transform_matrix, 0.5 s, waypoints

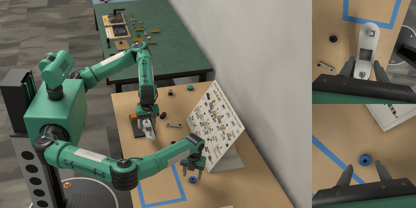R 705 -180 42, 0 1 -100, 96 -27 0, 60. L 479 50 143, -1 0 -100, -97 -26 1, 52. Base. Camera 607 -1343 1325, -5 80 -60, 100 5 -1
right matrix: 0.270 0.963 0.004 0.705 0.963 -0.270 0.006 -0.180 0.007 0.002 -1.000 0.042; gripper: 0.060
left matrix: 0.255 -0.967 -0.010 0.479 -0.967 -0.255 -0.001 0.050 -0.002 0.010 -1.000 0.143; gripper: 0.052
base: 0.000 0.000 0.000

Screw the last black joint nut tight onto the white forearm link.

right matrix: 0.279 0.960 0.004 0.705 0.960 -0.279 0.007 -0.180 0.008 0.001 -1.000 0.042
left matrix: 0.333 -0.943 -0.002 0.492 -0.943 -0.333 -0.002 0.053 0.001 0.003 -1.000 0.179
